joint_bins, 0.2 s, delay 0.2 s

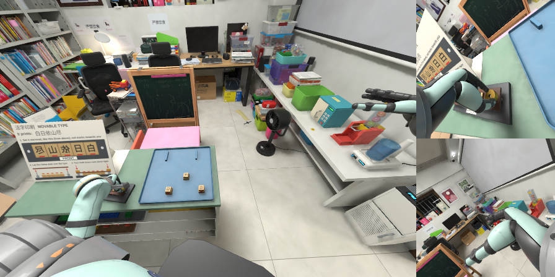R joints 34 56 0 129 63 -69 135, 511 -206 470, 51 85 -16, 86 -52 -3, 81, tips 13 -10 103, 18 89 104, 3 90 105. L joints -23 15 32 128 39 -93 56, 237 507 62, 0 0 -100, -63 -77 0, 9, tips 13 -26 104, 12 -58 105, 5 -37 60. Torso joints 290. Base. Camera 111 29 642, 66 26 -70, 35 -94 -3

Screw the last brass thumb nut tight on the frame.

128 128 128 128 128 128 128 255 128 128 128 128 128 128 128 128 128 128 128 128 128 128 128 128 0 128 128 128 127 128 129 128 128 127 128 128 128 128
